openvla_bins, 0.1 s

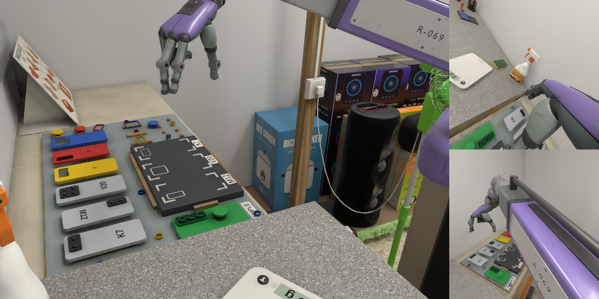R -56 -122 648, 0 89 45, -63 35 -70, 93, tips 15 -10 122, 24 103 119, 6 105 123, -9 32 79, -18 32 71. Base. Camera 526, 0 -89 -45

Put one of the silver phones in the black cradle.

128 128 128 128 128 128 255 128 128 128 128 128 128 128 128 128 128 128 128 128 128 128 130 117 132
